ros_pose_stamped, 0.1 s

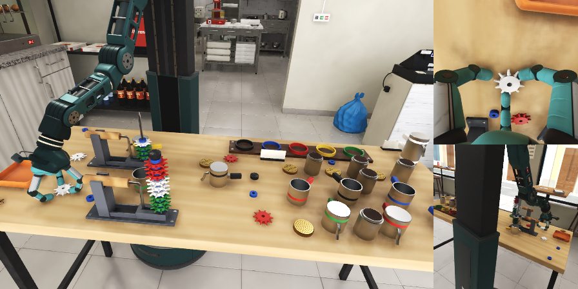R 570 -22 0, 0 0 -100, -98 19 0, 50, tips 0 -33 138, 29 17 138, -28 16 138. Base. Camera 967 594 521, -82 -27 -51, -33 94 3
pose: {position: {x: 0.5702, y: -0.0215, z: -0.0003}, orientation: {x: 0.636, y: -0.772, z: 0.000, w: 0.000}}
gripper: {position: 0.0496}
thumb: {thumb_x: 0.0000, thumb_y: -0.0334, thumb_z: 0.1378}
index: {index_x: 0.0287, index_y: 0.0165, index_z: 0.1378}
middle: {middle_x: -0.0283, middle_y: 0.0164, middle_z: 0.1378}
base: {forward: 0.0000, left: 0.0000, turn_left: 0.000}

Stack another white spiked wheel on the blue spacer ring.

pose: {position: {x: 0.5697, y: -0.0219, z: -0.0020}, orientation: {x: 0.636, y: -0.772, z: 0.000, w: 0.000}}
gripper: {position: 0.0500}
index: {index_x: 0.0291, index_y: 0.0164, index_z: 0.1383}
middle: {middle_x: -0.0288, middle_y: 0.0162, middle_z: 0.1381}
base: {forward: -0.0003, left: 0.0000, turn_left: 0.000}
